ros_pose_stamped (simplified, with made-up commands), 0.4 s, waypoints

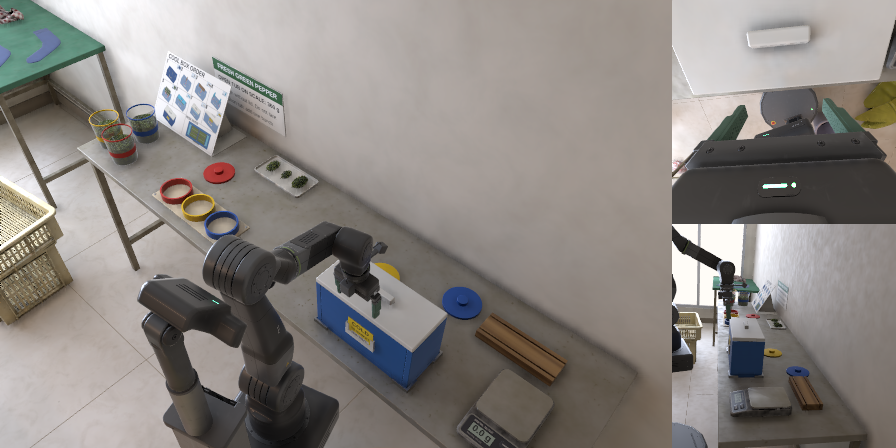R 345 -94 1075, 9 -3 -100, -29 -96 0, 110. Base. Camera -484 -436 2261, 63 31 -71, 44 -90 0
pose: {position: {x: 0.3454, y: -0.0935, z: 1.0753}, orientation: {x: 0.988, y: -0.148, z: 0.045, w: 0.008}}
gripper: {position: 0.1096}
base: {forward: 0.0000, left: 0.0000, turn_left: 0.000}

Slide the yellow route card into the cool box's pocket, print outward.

finished: true
